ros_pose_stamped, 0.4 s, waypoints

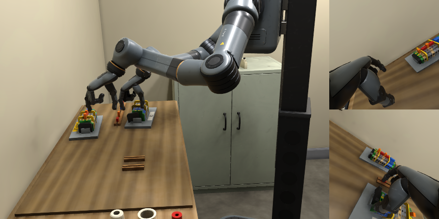R 521 154 97, -7 -3 -100, 98 17 -7, 41, tips 17 7 124, 27 86 125, 6 43 75, -13 40 67. L 517 398 173, 1 0 -100, -87 -49 -1, 46, tips 16 -3 123, 27 -89 125, 6 -44 74, -13 -40 66. Base. Camera -106 1371 546, 35 -88 -33, -93 -35 -5
right_pose: {position: {x: 0.5209, y: 0.1540, z: 0.0973}, orientation: {x: -0.643, y: -0.765, z: 0.034, w: 0.014}}
right_gripper: {position: 0.0412}
right_thumb: {thumb_x: 0.0171, thumb_y: 0.0069, thumb_z: 0.1237}
right_index: {index_x: 0.0271, index_y: 0.0857, index_z: 0.1250}
right_middle: {middle_x: 0.0056, middle_y: 0.0434, middle_z: 0.0751}
right_ring: {ring_x: -0.0131, ring_y: 0.0402, ring_z: 0.0667}
left_pose: {position: {x: 0.5175, y: 0.3979, z: 0.1726}, orientation: {x: -0.863, y: 0.506, z: -0.002, w: 0.003}}
left_gripper: {position: 0.0465}
left_thumb: {thumb_x: 0.0162, thumb_y: -0.0034, thumb_z: 0.1230}
left_index: {index_x: 0.0274, index_y: -0.0891, index_z: 0.1248}
left_middle: {middle_x: 0.0056, middle_y: -0.0436, middle_z: 0.0744}
left_ring: {ring_x: -0.0131, ring_y: -0.0404, ring_z: 0.0664}
base: {forward: 0.0000, left: 0.0000, turn_left: 0.000}

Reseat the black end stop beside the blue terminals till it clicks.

right_pose: {position: {x: 0.5304, y: 0.1528, z: 0.0922}, orientation: {x: -0.650, y: -0.755, z: 0.075, w: 0.042}}
right_gripper: {position: 0.0439}
right_thumb: {thumb_x: 0.0171, thumb_y: 0.0054, thumb_z: 0.1236}
right_index: {index_x: 0.0272, index_y: 0.0867, index_z: 0.1249}
right_middle: {middle_x: 0.0056, middle_y: 0.0434, middle_z: 0.0750}
right_ring: {ring_x: -0.0132, ring_y: 0.0402, ring_z: 0.0669}
left_pose: {position: {x: 0.5175, y: 0.3978, z: 0.1726}, orientation: {x: -0.863, y: 0.506, z: -0.002, w: 0.003}}
left_gripper: {position: 0.0467}
left_thumb: {thumb_x: 0.0164, thumb_y: -0.0034, thumb_z: 0.1230}
left_index: {index_x: 0.0274, index_y: -0.0891, index_z: 0.1247}
left_middle: {middle_x: 0.0056, middle_y: -0.0436, middle_z: 0.0745}
left_ring: {ring_x: -0.0133, ring_y: -0.0403, ring_z: 0.0661}
